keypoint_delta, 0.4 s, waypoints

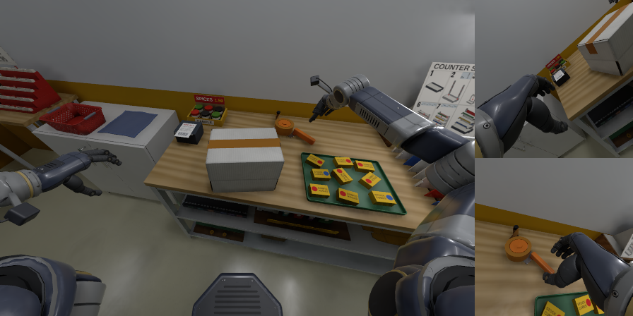R 337 386 608, -19 95 25, 53 -11 84, 47, tips 16 15 125, 21 78 125, 4 78 125, -13 78 122, -28 80 109. L -377 373 268, 13 93 35, -32 37 -87, 78, tips 15 0 124, 21 -93 125, 4 -93 125, -13 -94 122, -27 -95 107. Base. Head 0 47. Camera 591, 0 74 67, 100 0 0

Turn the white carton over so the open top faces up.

R501518499495500498501499505t501499500i500500500m500501500r500500500l500500500 L500518500501497503499502495t500500500i500500500m500500500r500500500 B501499500 E502501
